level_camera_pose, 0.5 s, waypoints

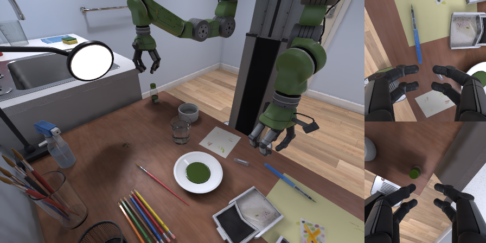R -165 304 793, -1 100 0, -96 -1 26, 37, tips 19 -26 146, 18 26 146, -18 26 147, -18 -26 146. L 252 386 354, -4 99 -13, -90 -9 -43, 24, tips 18 20 131, 18 -20 131, -18 -20 130, -18 20 130. Camera 459, -1 62 79, 100 1 0
R459576448499600500404499526037t500500500i500500500m500500500r500500500 L563597338496599487410491457024t500500500i500500500m500500500r500500500

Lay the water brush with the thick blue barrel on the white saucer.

R459576448499600500404499526036 L573604327500600500417500444024t500500499m500501500
